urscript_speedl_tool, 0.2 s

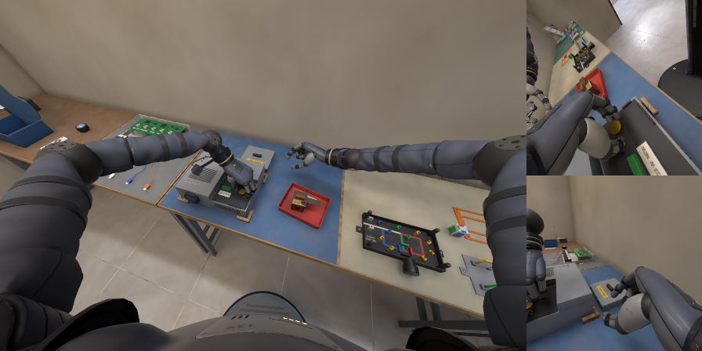R 112 496 484, -71 70 -1, -37 -36 86, 16, tips 15 25 125, 15 69 126, 7 43 74, -10 40 66, -21 39 60. L -81 552 380, -1 100 0, -90 -1 43, 30, tips 15 -24 124, 24 -70 125, 6 -70 125, -10 -40 62, -22 -39 56. Base. Head 4 50. Camera 632, 0 77 64, 100 0 0

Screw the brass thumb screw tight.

speedl(in_tool([0.000, 0.000, 0.000, 0.00, 0.00, 0.00]), a=5) # right
rq_move(212) # right
set_thumb([0.000, 0.000, 0.000]) # right
set_index([0.000, 0.000, 0.000]) # right
set_middle([0.000, 0.000, 0.000]) # right
set_ring([0.000, 0.000, 0.000]) # right
set_little([0.000, 0.000, 0.000]) # right
speedl(in_tool([0.003, -0.003, -0.002, -0.02, -0.03, -1.66]), a=5) # left
rq_move(174) # left
set_thumb([0.000, 0.000, 0.000]) # left
set_index([0.000, 0.000, 0.000]) # left
set_middle([0.000, 0.000, 0.000]) # left
set_ring([0.000, 0.000, 0.000]) # left
set_little([0.000, 0.000, 0.000]) # left
set_base([0.000, 0.000, 0.00])
set_head([0.00, 0.00])
